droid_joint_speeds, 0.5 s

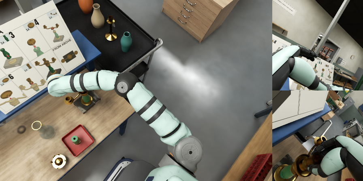R joints 104 33 -117 60 136 -112 172, 574 -234 1082, 0 0 -100, -10 -99 0, 18, tips 13 24 104, 21 55 105, 4 54 105. L joints 35 69 8 111 132 -47 65, 432 230 1434, -3 -100 -6, -96 4 -27, 81, tips 13 10 103, 18 -89 104, 3 -89 105. Torso joints 354. Base. Camera 188 -22 1952, 17 -39 -91, -80 -59 11

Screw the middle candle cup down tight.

[-0.05, 0.49, 0.27, 0.84, -1.11, 0.64, -0.96, 0.66, 0.000, -0.022, 0.003, 0.001, 0.017, 0.002, -0.001, 0.017, 0.003, 0.00, 0.00, 0.00, 0.00, 0.00, 0.00, 0.00, 0.00, 0.000, 0.000, 0.000, 0.000, 0.000, 0.000, 0.000, 0.000, 0.000, 0.000, 0.000, 0.000, 0.000]
